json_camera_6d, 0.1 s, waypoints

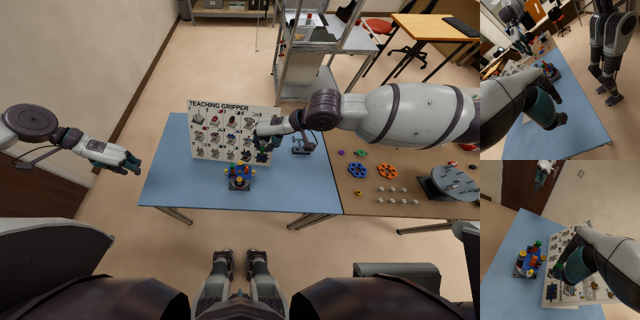R 90 -48 618, -6 48 88, -92 -37 14, 0, tips 21 45 153, 24 73 154, 9 56 79. L -398 41 578, 0 50 87, -100 0 0, 13, tips 22 -35 153, 23 -81 155, 9 -54 92. Base. Head 0 60. Camera 749, 0 -50 -87
{"right": {"position": [0.090, -0.048, 0.618], "rotation": [-0.389, 0.798, -0.461, -0.919, -0.367, 0.141], "gripper": 0.000, "thumb": [0.021, 0.045, 0.153], "index": [0.024, 0.073, 0.154], "middle": [0.009, 0.056, 0.079]}, "left": {"position": [-0.398, 0.041, 0.578], "rotation": [0.001, 0.867, -0.499, -1.000, 0.000, -0.001], "gripper": 0.013, "thumb": [0.022, -0.035, 0.153], "index": [0.023, -0.081, 0.155], "middle": [0.009, -0.054, 0.092]}, "base": [0.000, 0.000, 0.000], "head": [-0.001, 1.051]}

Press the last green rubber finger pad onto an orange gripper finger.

{"right": {"position": [0.031, -0.004, 0.614], "rotation": [-0.171, 0.850, -0.499, -0.983, -0.180, 0.031], "gripper": 0.000, "thumb": [0.025, 0.067, 0.145], "index": [0.028, 0.052, 0.147], "middle": [0.009, 0.055, 0.079]}, "left": {"position": [-0.398, 0.041, 0.579], "rotation": [0.001, 0.867, -0.499, -1.000, 0.001, -0.001], "gripper": 0.013, "thumb": [0.022, -0.034, 0.153], "index": [0.024, -0.081, 0.154], "middle": [0.009, -0.054, 0.092]}, "base": [0.001, 0.000, 0.000], "head": [-0.007, 1.048]}
